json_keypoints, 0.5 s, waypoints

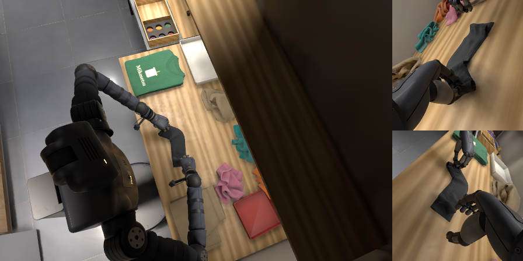R 365 -7 841, 0 1 -100, 14 99 1, 55, tips 15 12 124, 21 81 125, 4 82 125, -12 82 122, -28 84 109. L 327 264 786, 5 -7 -100, -72 69 -8, 0, tips 12 -48 121, 19 -59 126, 4 -58 126, -13 -52 121, -28 -54 110. Base. Camera 258 -191 2136, 18 27 -95, 92 -38 7
{"right": {"points": [364.7, -7.4, 961.3, 360.0, -43.8, 841.1, 370.4, 30.4, 841.6], "thumb": [14.6, 11.8, 124.3], "index": [21.0, 81.5, 125.1], "middle": [4.1, 81.8, 125.2], "ring": [-12.5, 82.3, 121.7], "little": [-27.5, 84.3, 109.5]}, "left": {"points": [320.6, 272.3, 905.7, 320.0, 271.3, 785.3, 334.4, 257.5, 787.0], "thumb": [12.4, -47.8, 120.8], "index": [18.8, -59.1, 126.1], "middle": [3.6, -58.3, 125.8], "ring": [-12.8, -52.3, 121.4], "little": [-27.9, -54.4, 109.6]}, "base": [0.0, 0.0, 0.000]}

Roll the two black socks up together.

{"right": {"points": [364.7, -7.4, 961.4, 360.0, -44.0, 841.2, 370.4, 30.4, 841.7], "thumb": [14.8, 11.4, 124.3], "index": [20.9, 81.6, 125.1], "middle": [4.1, 81.6, 125.2], "ring": [-12.4, 82.0, 121.7], "little": [-27.4, 84.3, 109.5]}, "left": {"points": [349.6, 242.3, 929.3, 326.8, 264.9, 813.2, 340.7, 251.0, 809.5], "thumb": [20.5, -78.2, 101.7], "index": [19.5, -33.2, 114.1], "middle": [4.6, -45.4, 119.8], "ring": [-12.8, -50.2, 121.4], "little": [-27.9, -53.4, 109.6]}}
